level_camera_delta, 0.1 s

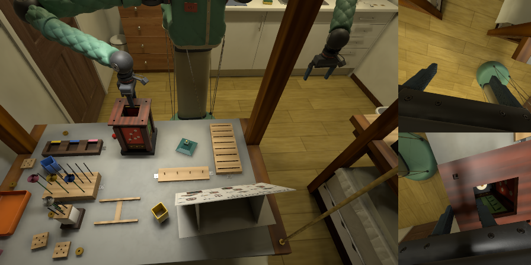R -294 688 741, 0 100 0, 2 0 -100, 46. L 648 653 927, 0 100 0, -99 0 -13, 110. Base. Camera 937, 3 78 63, 100 -3 0

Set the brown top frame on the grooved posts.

R500502500500500500483 L500500500 B500500500
